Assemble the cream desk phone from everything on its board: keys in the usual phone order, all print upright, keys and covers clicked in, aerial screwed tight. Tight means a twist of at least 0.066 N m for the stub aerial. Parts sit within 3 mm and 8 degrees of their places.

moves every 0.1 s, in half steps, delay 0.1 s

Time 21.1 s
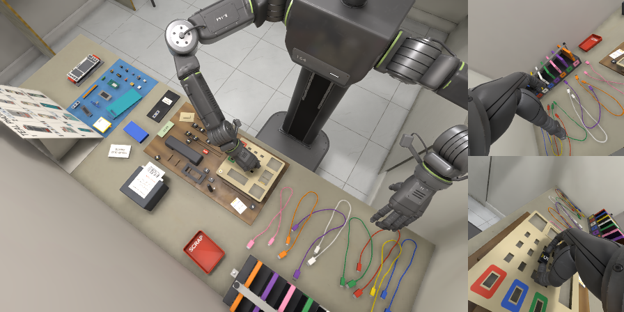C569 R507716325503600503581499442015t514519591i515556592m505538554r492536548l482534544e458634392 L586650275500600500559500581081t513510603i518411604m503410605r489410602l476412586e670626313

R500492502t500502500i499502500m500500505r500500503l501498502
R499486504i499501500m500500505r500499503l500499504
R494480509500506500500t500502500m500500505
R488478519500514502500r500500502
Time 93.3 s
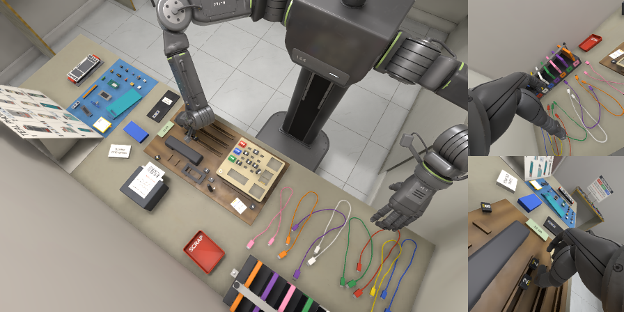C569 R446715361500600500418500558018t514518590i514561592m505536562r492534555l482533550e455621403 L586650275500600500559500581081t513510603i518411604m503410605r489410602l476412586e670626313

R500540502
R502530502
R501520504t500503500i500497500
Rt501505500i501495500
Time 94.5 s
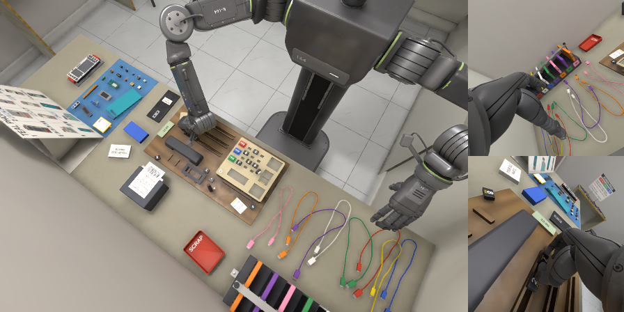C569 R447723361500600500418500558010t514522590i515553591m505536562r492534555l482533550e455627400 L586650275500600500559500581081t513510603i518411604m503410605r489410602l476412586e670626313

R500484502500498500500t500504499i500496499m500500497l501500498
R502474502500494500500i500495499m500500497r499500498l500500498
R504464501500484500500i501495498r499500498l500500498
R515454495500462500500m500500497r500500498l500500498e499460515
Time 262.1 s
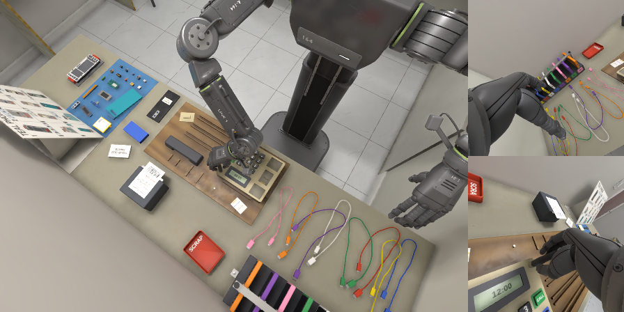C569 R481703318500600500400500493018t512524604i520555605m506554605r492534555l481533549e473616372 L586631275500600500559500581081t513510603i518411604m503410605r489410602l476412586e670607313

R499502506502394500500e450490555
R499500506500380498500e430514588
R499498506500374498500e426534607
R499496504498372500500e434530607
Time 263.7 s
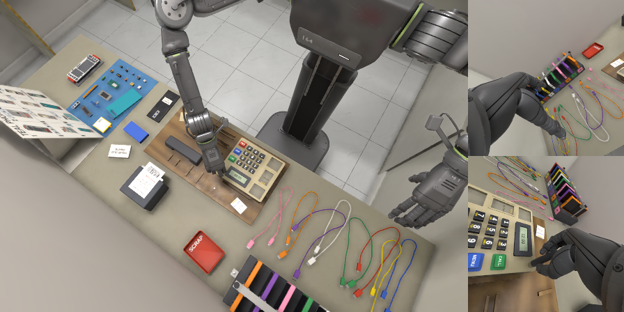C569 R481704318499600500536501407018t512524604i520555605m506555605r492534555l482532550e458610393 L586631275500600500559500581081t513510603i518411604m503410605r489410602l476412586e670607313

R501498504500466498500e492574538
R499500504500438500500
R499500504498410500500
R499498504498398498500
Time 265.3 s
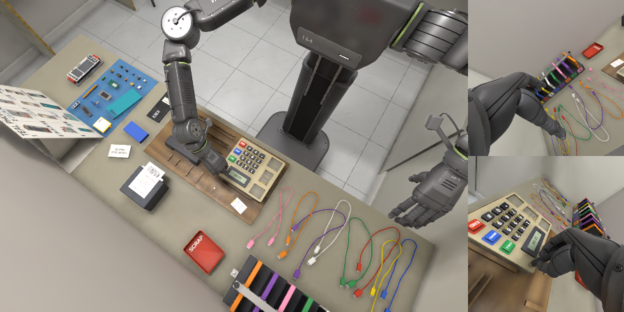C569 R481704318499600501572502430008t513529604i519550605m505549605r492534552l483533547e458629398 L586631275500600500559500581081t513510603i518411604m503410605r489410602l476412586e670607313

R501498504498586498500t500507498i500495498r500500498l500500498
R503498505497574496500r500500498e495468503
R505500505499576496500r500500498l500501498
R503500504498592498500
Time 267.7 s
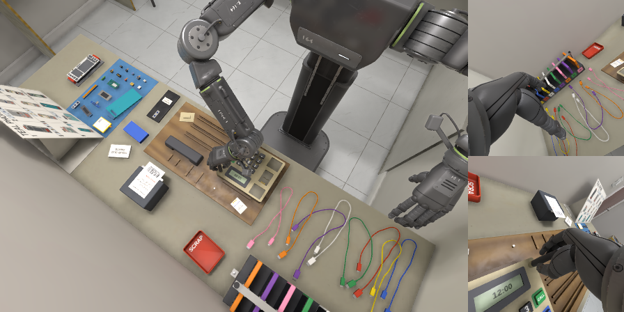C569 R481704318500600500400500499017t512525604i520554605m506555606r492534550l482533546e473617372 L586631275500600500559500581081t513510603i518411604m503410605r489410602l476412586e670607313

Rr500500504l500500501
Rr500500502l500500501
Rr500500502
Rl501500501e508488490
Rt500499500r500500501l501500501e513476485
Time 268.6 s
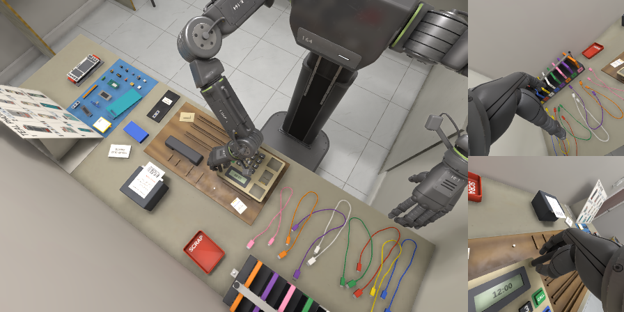C569 R481704318500600500400500496019t512524605i520554606m506555606r492534555l482533549e475612370 L586631275500600500559500581081t513510603i518411604m503410605r489410602l476412586e670607313

R499498506500384498500e430508578 Le498496498
R499500506500368498500e414534608
R499500506500362498500e417550621
R497498505498358500500e430540618
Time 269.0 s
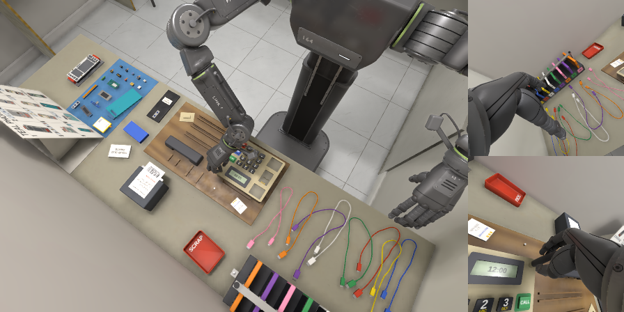C569 R481704318500600501414501449019t512524605i520554606m506555606r492534555l482533550e466611380 L586631275500600500559500581081t513510603i518411604m503410605r489410602l476412586e670607313

R497496505496362501500e453516589
R496496503496390501500e476498550
R496496501496426499500
R498496500496452499500
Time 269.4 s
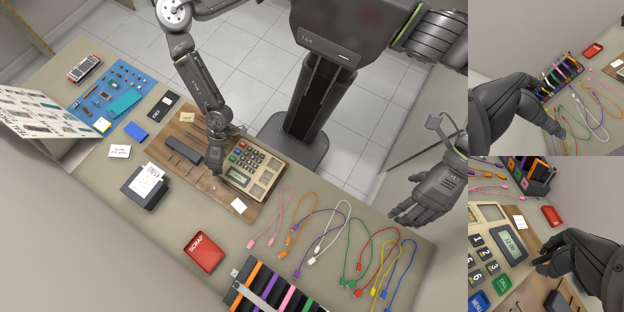C569 R481704319500600502483502401019t512524605i520554606m506555606r492534555l482533550e457615395 L586631275500600500559500581081t513510603i518411604m503410605r489410602l476412586e670607313

R498498500498466498500
R500498502500470500500
R498498502500472500500
R500498502500472500500
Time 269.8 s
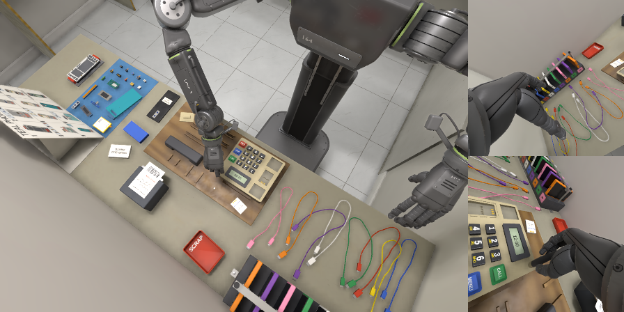C569 R481704318500600500508500400019t512524605i520554606m506555606r492534555l482533550e457612395 L586631275500600500559500581081t513510603i518411604m503410605r489410602l476412586e670607313

R499500504500472500500
R501500506502470500500e523462463
R498500500500472502500e522472469
R497498496498474502500e486536521
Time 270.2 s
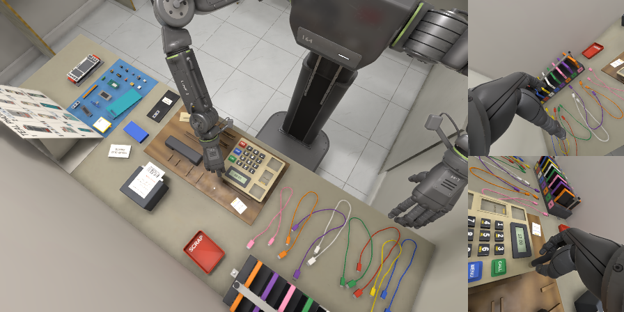C569 R481704318500600500522500403019t512524605i520554606m506555606r492534555l482533550e460606390 L586631275500600500559500581081t513510603i518411604m503410605r489410602l476412586e670607313

R500496498498472500500e475562546
R499498506500470498500
R500496510499468496500
R501498506500470498500
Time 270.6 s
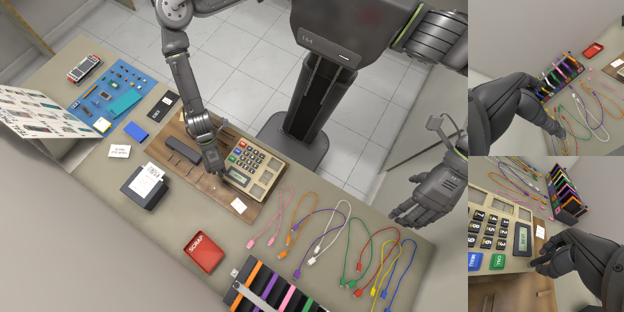C569 R480704318499600501539501408019t512524605i520554606m506555606r492534555l482533550e457612394 L586631275500600500559500581081t513510603i518411604m503410605r489410602l476412586e670607313

R501498504500470500500
R500500502500470500500
R500500502500470500500
R501500504500470500500
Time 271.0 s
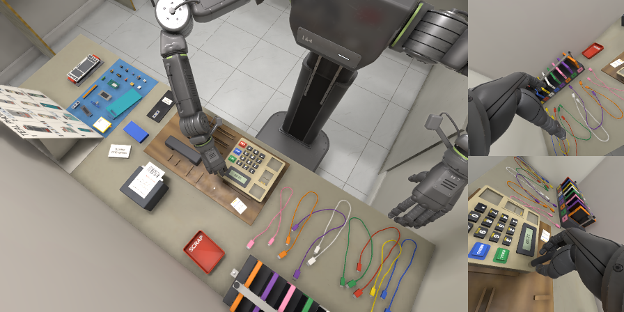C569 R480703318500600501554501416019t512524605i520554606m506555606r492534555l482533550e456620399 L586631275500600500559500581081t513510603i518411604m503410605r489410602l476412586e670607313

R501498504500448500500
R498498502500414500500e527546462
R500498502500392498500
R502498500497392496500t501502500i500498500m500499500
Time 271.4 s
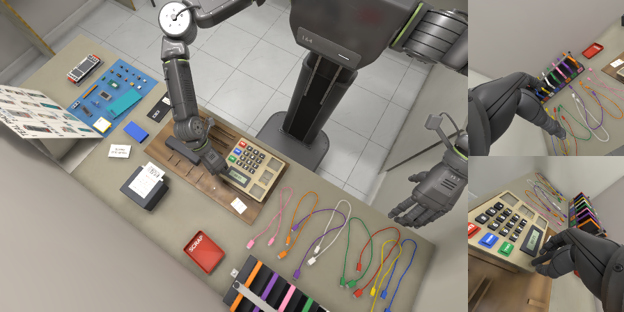C569 R480704318499600501576502435019t512524605i520554606m506555606r492534555l482533550e458627397 L586631275500600500559500581081t513510603i518411604m503410605r489410602l476412586e670607313

R502498502497416496500t501506500i500494500m500494500
Ri500494500
Rt500505500m500494500
R499498504500494502500t500504499i499497499m500499499
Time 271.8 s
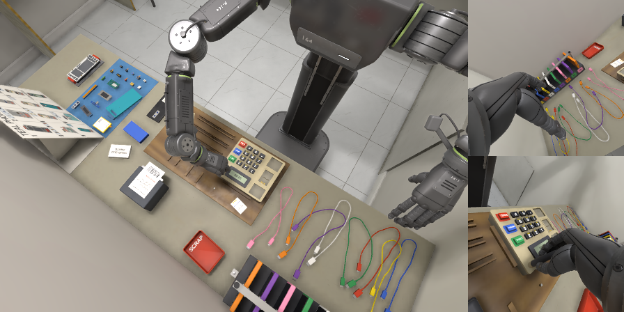C569 R481703318501600500598499480010t513528605i520550606m506551606r492534555l482533550e464632388 L586631275500600500559500581081t513510603i518411604m503410605r489410602l476412586e670607313

R499498504500516502500t501508497i499496498m499498498r500500498l500500498e493492504
R499500504500546502500t501506497l501500498
R501498504500582500500t501508497i499494498m500496498r500500497
R499498504500612500500m500496499l501500498e455464568
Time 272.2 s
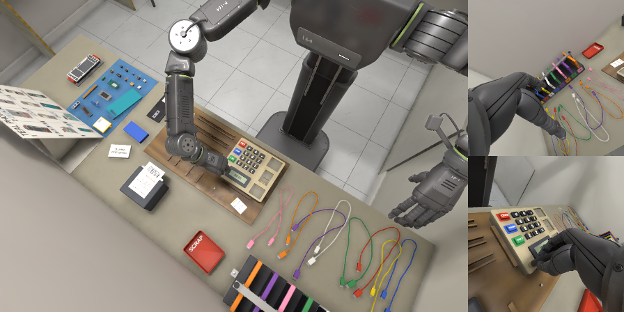C569 R480704318500600500598500478008t513529604i520550606m505550605r492534554l482533549e463631389 L586631275500600500559500581081t513510603i518411604m503410605r489410602l476412586e670607313

R501496504498610500500t501508498r500500498
R501496504498590498500t501509497i499493498m500495498r500500498l500500498
R501498504498566498500t501510498r500500498l500500498
R500498502498552498500t502510497r500500498
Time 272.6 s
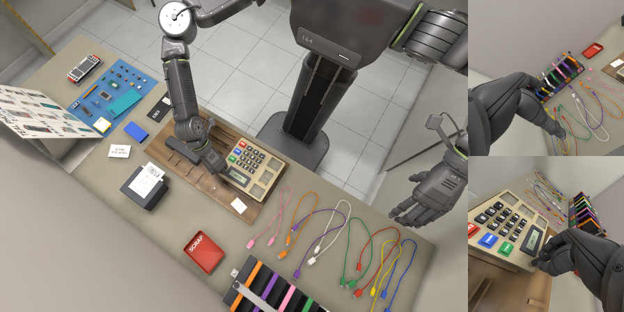C569 R480704318499600501570502429007t512530604i520549606m505550605r492534552l483533547e457624398 L586631275500600500559500581081t513510603i518411604m503410605r489410602l476412586e670607313

R500498502498548498500r500500498l500500498e503440475
R500498502498546500500r500501498e515418452
R501498504500544500500
R503498505502538498500e516450466
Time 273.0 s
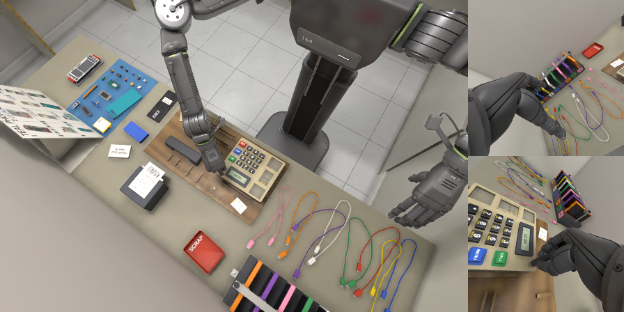C569 R480704318499600500541500409007t512530604i521549606m506549605r492534549l482533544e457614396 L586631275500600500559500581081t513510603i518411604m503410605r489410602l476412586e670607313

R503498504501536496500e496498503
R503498504500536498500r500501499l500501499e488536529
R501498504498536500500
R501498504498536500500
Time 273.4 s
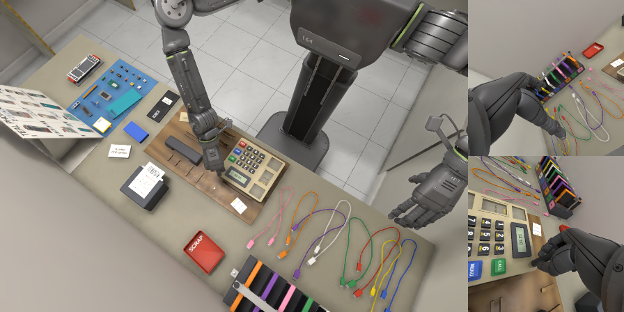C569 R481704318500600501521501402007t512529604i521548605m505550605r492535548l482533544e457610394 L586631275500600500559500581081t513510603i518411604m503410605r489410602l476412586e670607313

R500498502498536500500
R500498502500536500500
R500498502500546500500
R500498502500576500500t504511497r499501499l500501500e507548503
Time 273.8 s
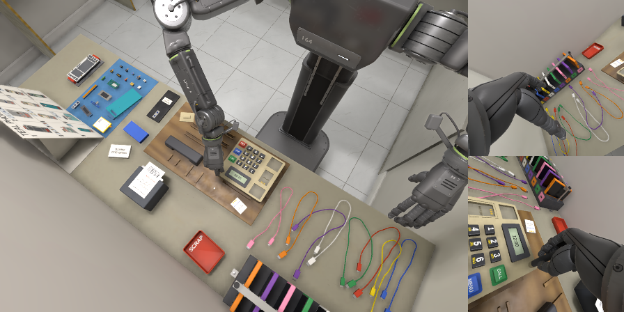C569 R481704318500600500501500400007t512530604i521548606m506550605r492535548l482534543e456618399 L586631275500600500559500581081t513510603i518411604m503410605r489410602l476412586e670607313

R500498502500608500500
R500498502498632500500
R500498502498640500500e542546434
R502498502500644500500e553506401
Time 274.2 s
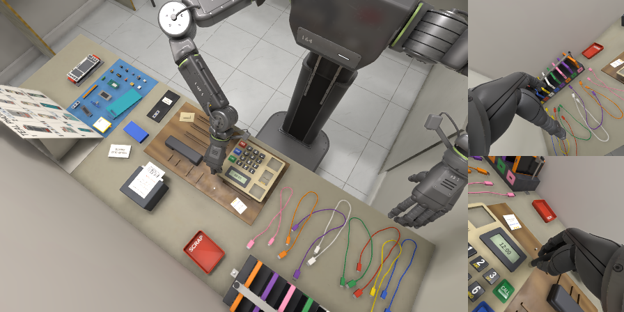C569 R481704318501600501452501413007t512529604i521548606m506549605r491536547l482535543e458627398 L586631275500600500559500581081t513510603i518411604m503410605r489410602l476412586e670607313

R504500501502638502500e569444367
R502498502503624504500e580418363
R500496502501602504500t502507498i499496499m500496499e575422389
R498494502501566504500t501501500i500499500m500498500
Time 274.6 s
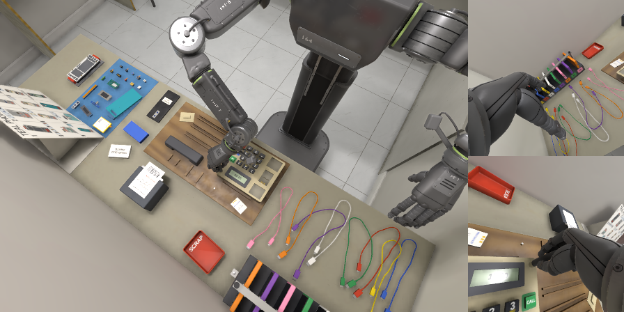C569 R481704318502600500404502472007t512530604i521549606m505550605r491536547l482535543e467623380 L586631275500600500559500581081t513510603i518411604m503410605r489410602l476412586e670607313

Rt500499500i500501500m500500499
Rt501498500i500501500m500501500
Rt501498500i500502500m500502500
Rt501498500i500503500m500502500
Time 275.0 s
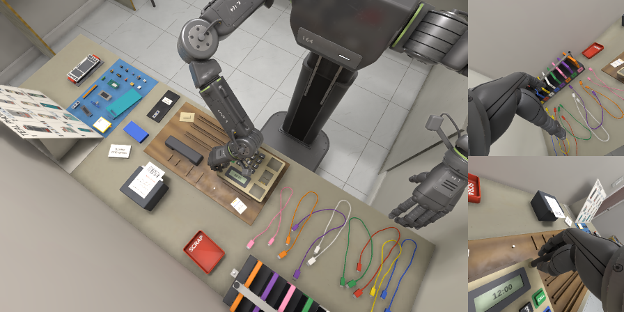C569 R481703318500600500400500500010t512528605i521550606m506551605r491536547l482535543e473617372 L586631275500600500559500581081t513510603i518411604m503410605r489410602l476412586e670607313

Rt500496500i500504500m500503500
Rt500497500i500505500r500499501l500500501
Ri499503500r500500503l500500502
Rr500499504l501498504
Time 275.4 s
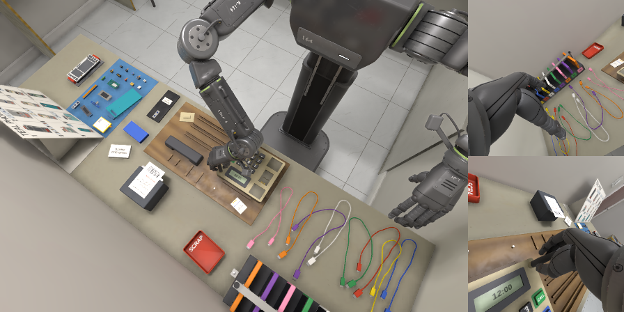C569 R481703318500600500400500500017t512524605i521554606m506554605r491536547l481535543e473617372 L586631275500600500559500581081t513510603i518411604m503410605r489410602l476412586e670607313

Rl500499502
Rr501498504l501499504
Rr500499504l501499503
Rr500499503
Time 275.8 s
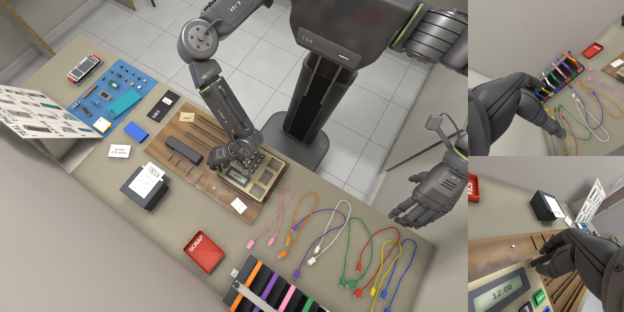C569 R481703318500600500400500500019t512524605i520555606m506554605r491535552l482534547e473617372 L586631275500600500559500581081t513510603i518411604m503410605r489410602l476412586e670607313

Rr500500502l500500501
Rl500500501
hold
R498500502500480500500e498480500
R498502502500450500500
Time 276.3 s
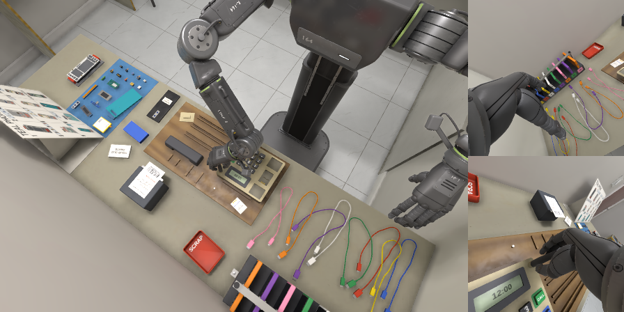C569 R481703318500600500400500500019t512524605i520555606m506554605r492534555l482533550e473617372 L586631275500600500559500581081t513510603i518411604m503410605r489410602l476412586e670607313

R499502504500414500500e473460526
R499500506500386498500e449480558 Le498496498
R499498506500370498500e427506593
R501498506500362498500e422538616
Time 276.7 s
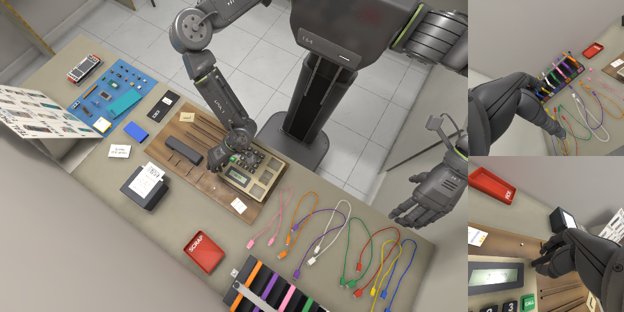C569 R481704318500600501412501453019t512524605i520555606m506554605r492534555l482533550e469612376 L586631275500600500559500581081t513510603i518411604m503410605r489410602l476412586e670607313

R499498504498358500500e430538618 L499498504
R495498505496358501500e451514592
R495498503496384501500e472494555
R496496503496418499500
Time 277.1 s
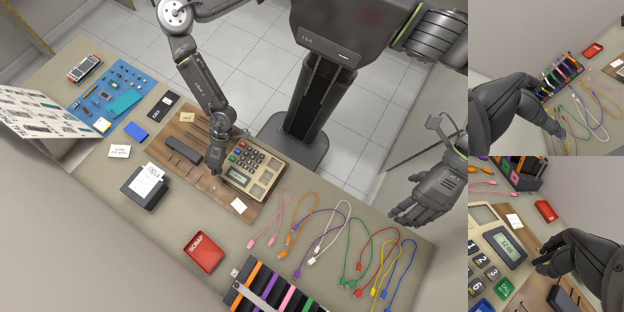C569 R481704318500600502464502407019t512524605i520555606m506554605r492534555l482533550e458616393 L586631275500600500559500581081t513510603i518411604m503410605r489410602l476412586e670607313

R498496500498448498500e497488505
R500496500498464498500
R500498502500470498500
R500498502500472500500
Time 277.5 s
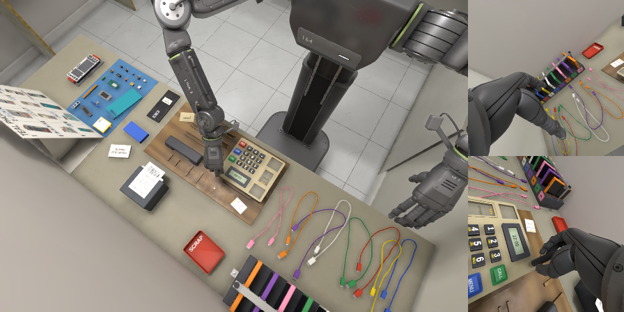C569 R481704318500600500505500400019t512524605i520555606m506554605r492534555l482533550e457614396 L586631275500600500559500581081t513510603i518411604m503410605r489410602l476412586e670607313

R498500502500472500500
R498498502500472500500
R501500506502470498500e523460461
R502500502500472500500e520474469
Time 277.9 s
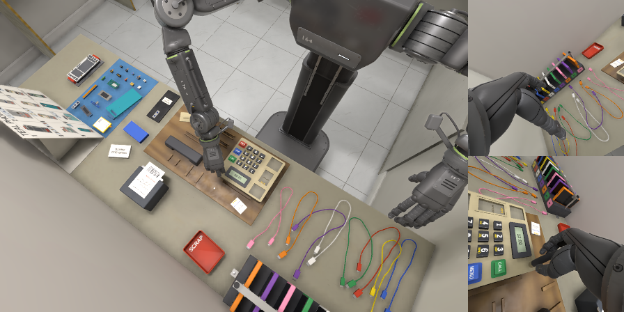C569 R481704318500600501522501402019t512524605i520555606m506554605r492534555l482533550e458608392 L586631275500600500559500581081t513510603i518411604m503410605r489410602l476412586e670607313

R501500496498472502500e488540523
R498498498496468503500e472586561
R497496507500462500500
R494496509500460498500
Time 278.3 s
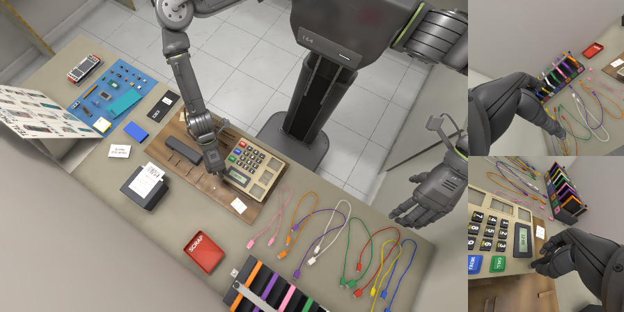C569 R481704317499600501538501407019t512523605i520555606m506554605r492534555l482533550e458611393 L586631275500600500559500581081t513510603i518411604m503410605r489410602l476412586e670607313

R497496507500460498500
R501498504500462498500
R502498502498462500500
R500500502498444500500
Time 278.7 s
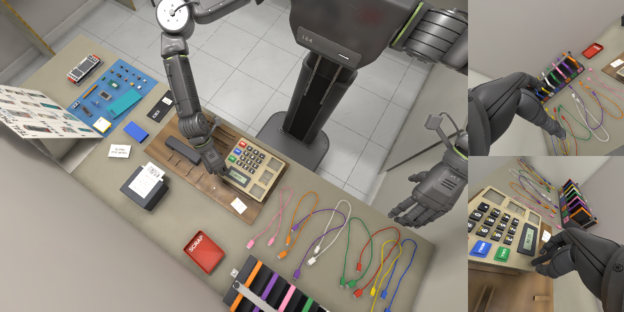C569 R480704318500600501555501417019t512523605i520555606m506554605r492534555l482533550e456622399 L586631275500600500559500581081t513510603i518411604m503410605r489410602l476412586e670607313

R498500502500412500500e527544462
R500500502500390498500
R502496500500388498500
R502496500498412498500t500506500i500493500m500495500
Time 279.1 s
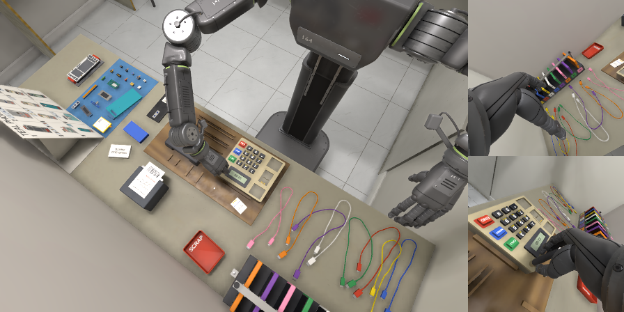C569 R480704318500600501589501454019t512523605i520555606m506554605r492534555l482533550e460629395 L586631275500600500559500581081t513510603i518411604m503410605r489410602l476412586e670607313

R502496502500448498500
R501498504t500506500m500495500
Rt501503499i499497499m500499499
R499500504500514502500t501508497i499496498m499498498r500500498l500500498
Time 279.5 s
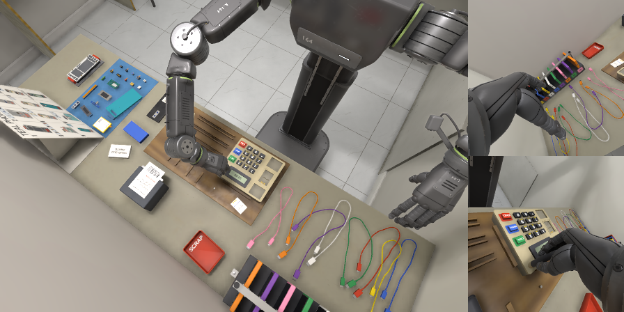C569 R481704318501600500599499483010t512528605i520550606m506550606r492534555l482533550e465632387 L586631275500600500559500581081t513510603i518411604m503410605r489410602l476412586e670607313

R499500504500544502500t502510496i499495498m499496498e476486533
R499498504500578502500i499495498r500500497l501500498
R499498504498610502500t501510497i499494498m500495498l501501498
R501498504498614500500i499493498r500500498e460458563
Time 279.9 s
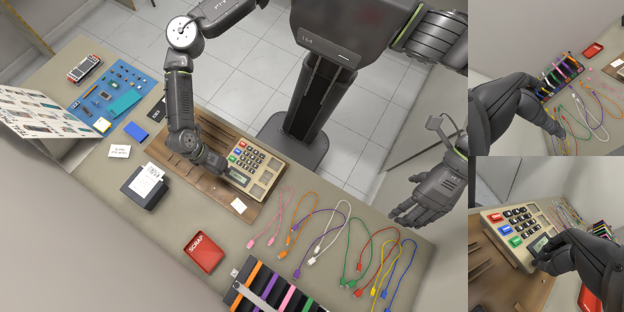C569 R480704318499600501590501457007t512530604i520550606m505550605r492534553l482533548e462631391 L586631275500600500559500581081t513510603i518411604m503410605r489410602l476412586e670607313

R501496504498598498500t501509498r500500498l500500498
R501498504497576496500r500500498l500500498
R500498502498564498500e494436491
R500498502498558500500t501509497r500500498l500500498
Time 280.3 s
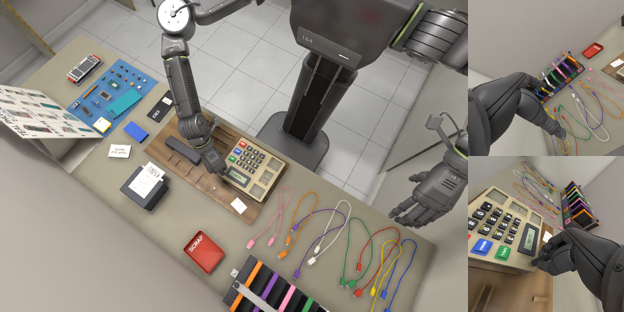C569 R480704318499600501554501416007t512530604i521549606m505550605r492534550l482533545e456623399 L586631275500600500559500581081t513510603i518411604m503410605r489410602l476412586e670607313

R501498504498556498500e506438470
R503498505500554498500
R503498504500556498500m500496499r500501499l500501499
R501498504500558498500
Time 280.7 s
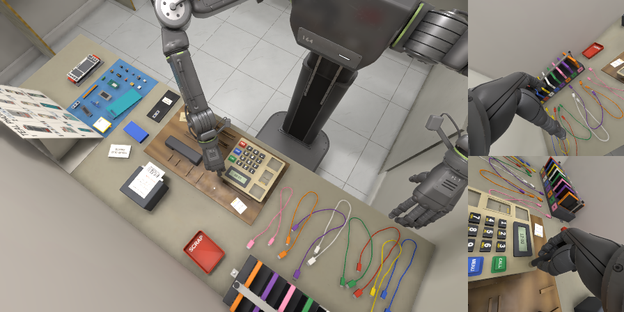C569 R481704318500600501526501403007t511530604i521549606m505550605r492534549l482533544e457614396 L586631275500600500559500581081t513510603i518411604m503410605r489410602l476412586e670607313

R498498502498558500500
R498498502498572500500
R500498502498598502500t503509497m500495498r499501499l500501499e513566503
R498498502498624500500
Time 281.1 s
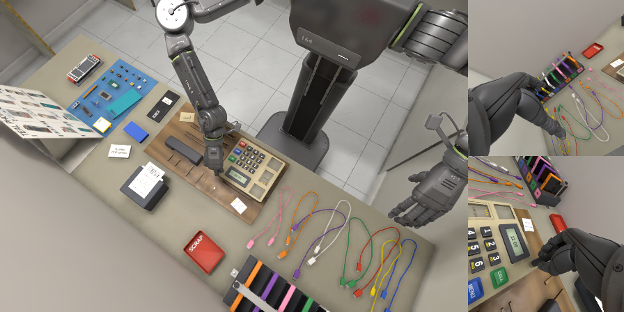C569 R481704318500600501490501400007t511530604i521548606m505550605r492535548l482534543e455623402 L586631275500600500559500581081t513510603i518411604m503410605r489410602l476412586e670607313

R498498500498638500500e535562454
R500498502498642500500e546540425
R504500501500640500500e555474380
R504500501502632502500e568412353
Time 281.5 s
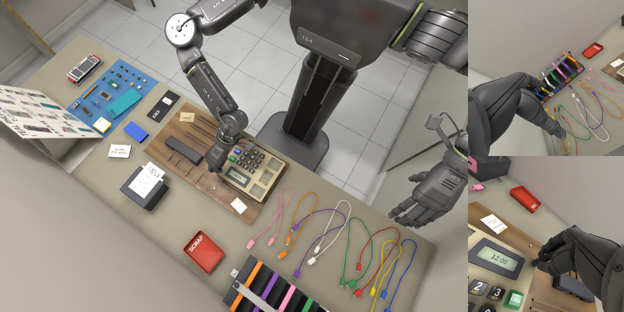C569 R481704318501600500431501427007t511529604i520548606m505549605r491535547l482535542e460633397 L586631275500600500559500581081t513510603i518411604m503410605r489410602l476412586e670607313

R500498502503618504500e579392355
R496494503501594504500t502505499i499497499m500497499e570416392
R496494503501558504500t501500500i500499500m500499500
Rt501499500i500501500m500501500
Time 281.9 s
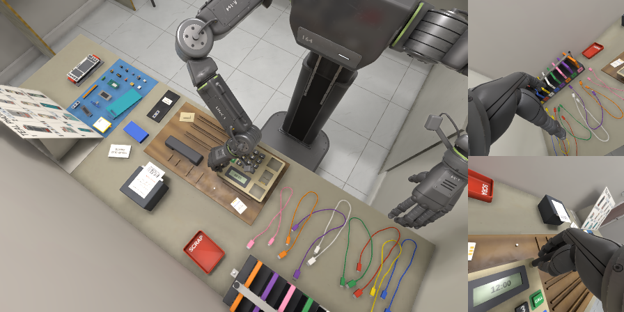C569 R481704318501600499400500492007t511529604i520548606m505550605r491535547l482535542e470619375 L586631275500600500559500581081t513510603i518411604m503410605r489410602l476412586e670607313

Rt501499500i500502500m500502500
R499498504502504500500t501498500i500503500m500502500
Rt501498500i500503500m500503500
Rt500497500i500503500
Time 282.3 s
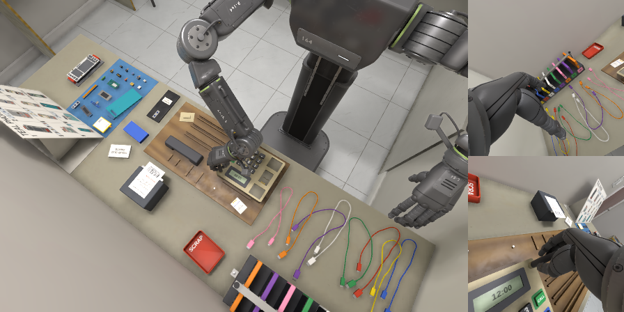C569 R481704318500600500400500499013t511526604i521551606m505553605r491535547l482535542e473617372 L586631275500600500559500581081t513510603i518411604m503410605r489410602l476412586e670607313

hold
Rt501499500i500503500r500500503l500499503
Rr500499503
Rr500500504l501498505
